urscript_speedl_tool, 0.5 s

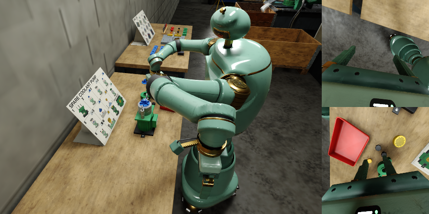R -28 721 1084, 0 100 0, -90 0 -44, 42. L 126 493 308, 0 100 0, 10 0 99, 110. Base. Camera 853, 1 63 78, 100 -2 0

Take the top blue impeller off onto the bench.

speedl(in_tool([0.158, 0.126, -0.184, 0.00, 0.00, 0.61]), a=5) # right
rq_move(158) # right
speedl(in_tool([0.000, 0.000, 0.000, 0.00, 0.00, 0.00]), a=5) # left
rq_move(0) # left
set_base([0.000, 0.000, 0.000])
